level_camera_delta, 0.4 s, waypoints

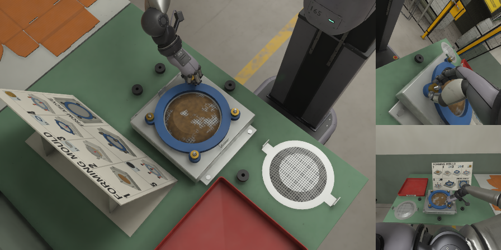R -22 914 540, 0 100 0, 76 0 -65, 16, tips 13 26 104, 20 54 105, 5 54 105, -9 34 53. Base. Camera 991, -3 92 39, 100 3 0

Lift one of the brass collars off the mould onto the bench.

R501479500500498500485t501507498i500496499m500497499r500500497 B500500500
